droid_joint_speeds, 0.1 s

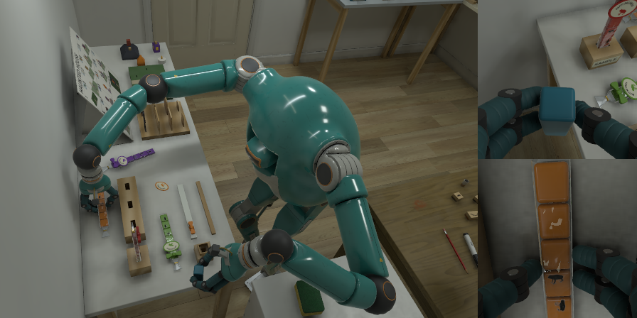R joints 110 38 -91 51 -78 78 -134, 651 -140 17, -1 -1 -100, 98 -19 -1, 24, tips 0 -21 146, 12 20 146, -12 20 147. L joints 37 73 9 126 -103 74 -78, 511 279 172, 59 -37 -72, -54 -84 0, 18, tips 0 17 145, 12 -17 146, -12 -17 146. Torso joints 407. Base. Camera 714 620 1040, -42 -53 -74, -85 51 11

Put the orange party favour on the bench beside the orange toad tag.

[0.00, 0.01, 0.00, 0.01, 0.00, 0.00, 0.00, 0.93, 0.000, 0.049, -0.009, 0.000, -0.032, -0.009, 0.000, -0.035, -0.008, 0.00, 0.00, 0.00, 0.00, 0.00, 0.00, 0.00, 0.98, 0.000, 0.000, 0.000, 0.000, 0.000, 0.000, 0.000, 0.000, 0.000, 0.000, 0.000, 0.000, 0.00]
